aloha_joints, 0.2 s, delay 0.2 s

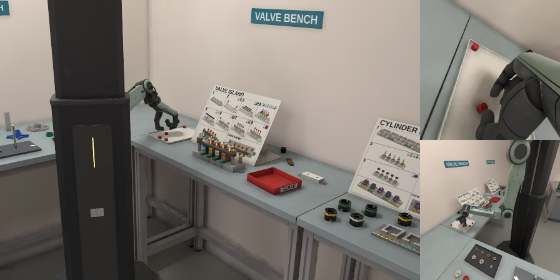R joints 34 1 104 -24 -77 42, 446 -332 26, 0 0 -100, 23 -97 0, 14, tips 23 33 129, 23 80 130, 8 52 89, -13 48 79. Torso joints 697. Base. Camera -1638 -73 666, 93 -21 -31, -22 -98 3
[0.600, 0.021, 1.810, -0.426, -1.347, 0.734, 0.12, 0.023, 0.033, 0.129, 0.023, 0.080, 0.130, 0.008, 0.052, 0.089, -0.013, 0.048, 0.079, 0.697, 0.000, 0.000, 0.000]

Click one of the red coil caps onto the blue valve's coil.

[0.597, 0.018, 1.766, -0.432, -1.302, 0.757, 0.12, 0.023, 0.033, 0.129, 0.023, 0.080, 0.130, 0.007, 0.052, 0.089, -0.013, 0.048, 0.080, 0.697, 0.000, 0.000, 0.000]
